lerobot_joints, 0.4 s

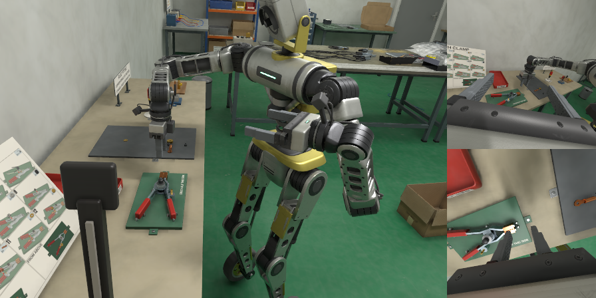R joints 73 41 -81 106 -103 92 103, 423 -150 99, 1 0 -100, -62 -79 0, 40. L joints 3 33 40 129 -63 84 -31, 332 241 346, 41 -91 -7, -91 -41 2, 110. Torso joints 464. Base. Camera 802 756 648, -51 -72 -48, -83 55 6
{"right_j1.pos": 73.0, "right_j2.pos": 40.7, "right_j3.pos": -80.6, "right_j4.pos": 106.4, "right_j5.pos": -103.5, "right_j6.pos": 91.8, "right_j7.pos": 102.7, "right_grip.pos": 36, "left_j1.pos": 3.4, "left_j2.pos": 33.1, "left_j3.pos": 39.7, "left_j4.pos": 129.4, "left_j5.pos": -62.7, "left_j6.pos": 84.0, "left_j7.pos": -30.5, "left_grip.pos": 100, "t1.pos": 464.1, "forward.pos": 0.0, "left.pos": 0.0, "turn_left.pos": 0.0}

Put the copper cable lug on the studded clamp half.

{"right_j1.pos": 66.9, "right_j2.pos": 56.3, "right_j3.pos": -78.3, "right_j4.pos": 122.3, "right_j5.pos": -109.5, "right_j6.pos": 89.5, "right_j7.pos": 135.5, "right_grip.pos": 36, "left_j1.pos": 3.4, "left_j2.pos": 33.1, "left_j3.pos": 39.8, "left_j4.pos": 129.4, "left_j5.pos": -62.7, "left_j6.pos": 84.0, "left_j7.pos": -30.5, "left_grip.pos": 100, "t1.pos": 464.1, "forward.pos": -0.1, "left.pos": -0.1, "turn_left.pos": 0.0}
